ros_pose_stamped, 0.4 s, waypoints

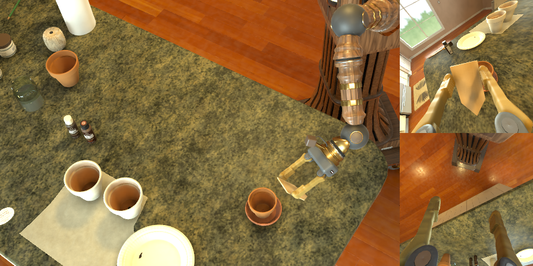R 363 42 1196, 0 0 -100, 0 100 0, 100. L 465 703 1070, 87 27 -42, 25 -96 -11, 51. Camera 692 1385 2404, -1 -56 -83, -98 17 -11
right_pose: {position: {x: 0.3626, y: 0.0415, z: 1.1961}, orientation: {x: -0.001, y: -1.000, z: 0.002, w: 0.001}}
right_gripper: {position: 0.1000}
left_pose: {position: {x: 0.4655, y: 0.7035, z: 1.0699}, orientation: {x: -0.838, y: -0.076, z: -0.528, w: 0.115}}
left_gripper: {position: 0.0514}

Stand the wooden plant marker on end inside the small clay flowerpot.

right_pose: {position: {x: 0.3624, y: 0.0416, z: 1.1963}, orientation: {x: -0.001, y: -1.000, z: 0.001, w: 0.000}}
left_pose: {position: {x: 0.5202, y: 0.6896, z: 1.1204}, orientation: {x: -0.675, y: -0.138, z: -0.705, w: 0.166}}
left_gripper: {position: 0.0438}
